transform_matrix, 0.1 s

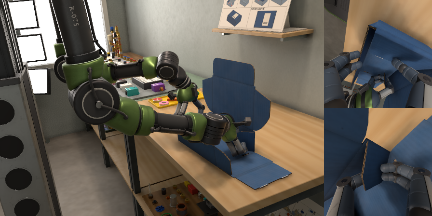R 565 -93 822, 63 20 -75, -35 -79 -50, 0, tips 0 -4 131, 12 13 122, -12 14 126. L 442 27 876, 3 -25 -97, 89 46 -8, 65, tips 0 39 139, 12 -45 140, -12 -41 137. Base. Camera 42 -903 1301, 28 90 -33, 94 -32 -9
right matrix: 0.694 -0.346 0.632 0.565 -0.576 -0.793 0.198 -0.093 0.432 -0.501 -0.750 0.822; gripper: 0.000; thumb: 0.000 -0.004 0.131; index: 0.012 0.013 0.122; middle: -0.012 0.014 0.126
left matrix: -0.462 0.886 0.034 0.442 0.856 0.455 -0.246 0.027 -0.234 -0.084 -0.969 0.876; gripper: 0.065; thumb: 0.000 0.039 0.139; index: 0.012 -0.045 0.140; middle: -0.012 -0.041 0.137
base: 0.000 0.000 0.000

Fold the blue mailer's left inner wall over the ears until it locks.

right matrix: 0.699 -0.343 0.627 0.563 -0.576 -0.791 0.209 -0.092 0.424 -0.507 -0.751 0.810; thumb: 0.000 0.012 0.119; index: 0.012 0.012 0.127; middle: -0.012 0.010 0.126
left matrix: -0.398 0.858 -0.324 0.436 0.917 0.362 -0.166 0.038 -0.025 -0.363 -0.931 0.865; gripper: 0.061; index: 0.012 -0.026 0.137; middle: -0.012 -0.051 0.144
